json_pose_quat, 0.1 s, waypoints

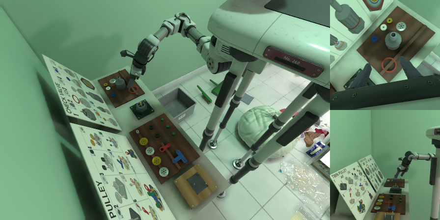R 579 304 97, 35 32 -88, 66 -75 -1, 75. Base. Camera -26 678 744, 41 -44 -80, -74 -68 -1
{"arm": {"position": [0.579, 0.304, 0.097], "rotation": [0.092, -0.907, -0.342, -0.227], "gripper": 0.075}, "base": [0.000, 0.000, 0.000]}

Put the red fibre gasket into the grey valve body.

{"arm": {"position": [0.580, 0.304, 0.093], "rotation": [0.092, -0.907, -0.343, -0.227]}, "base": [-0.001, 0.000, 0.000]}
